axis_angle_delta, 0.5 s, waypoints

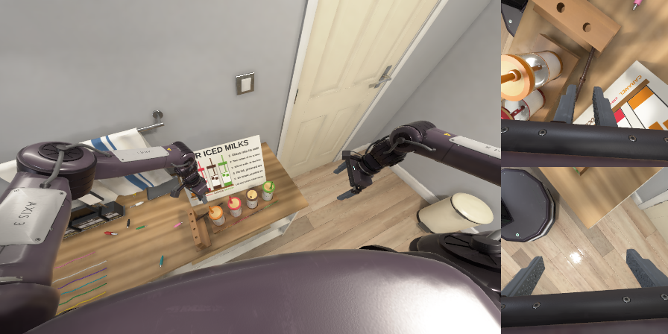R 387 -420 250, 9 25 -96, 94 -34 0, 110. L 482 145 115, -22 -8 -97, 70 68 -21, 22. Base. Camera 128 -15 831, 57 -10 -82, -18 -98 0

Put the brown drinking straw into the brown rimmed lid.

right position: 0.0 0.0 0.0
left position: 0.4 -0.5 -1.9; rotation: -0.12 0.04 -0.99 14.3; gripper: 1.9
base: 0.0 0.0 0.0
